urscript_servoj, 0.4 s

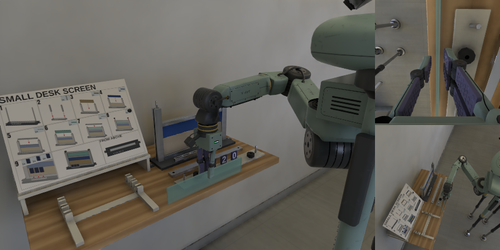R joints 46 104 -82 132 -74 86 -4, 547 131 860, 0 0 -100, 100 0 0, 20. Torso joints 610. Base. Camera -51 633 1310, 77 -54 -34, -59 -81 -3
servoj([0.8067, 1.8176, -1.4357, 2.3113, -1.2967, 1.4992, -0.0628])
rq_move(212)
set_torso([0.610])
set_base([0.000, 0.000, 0.0000])

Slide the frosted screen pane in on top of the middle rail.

servoj([0.8069, 1.8128, -1.4458, 2.3157, -1.3093, 1.4925, -0.0598])
set_base([0.000, 0.000, 0.0003])
